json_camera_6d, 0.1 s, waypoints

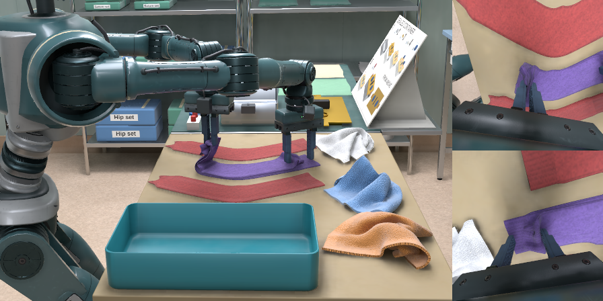R 180 13 1702, 3 95 31, -92 15 -36, 52. L -37 -25 1676, 3 95 32, 95 7 -30, 8. Base. Camera 576, -3 -95 -32
{"right": {"position": [0.180, 0.013, 1.702], "rotation": [0.390, 0.276, -0.878, -0.920, 0.146, -0.363], "gripper": 0.052}, "left": {"position": [-0.037, -0.025, 1.676], "rotation": [0.313, -0.310, 0.898, 0.949, 0.074, -0.305], "gripper": 0.008}, "base": [0.000, 0.000, 0.000]}

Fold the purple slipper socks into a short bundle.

{"right": {"position": [0.179, 0.014, 1.702], "rotation": [0.398, 0.279, -0.874, -0.917, 0.148, -0.370], "gripper": 0.052}, "left": {"position": [-0.032, -0.025, 1.673], "rotation": [0.305, -0.311, 0.900, 0.952, 0.069, -0.299], "gripper": 0.007}, "base": [0.000, 0.000, 0.000]}
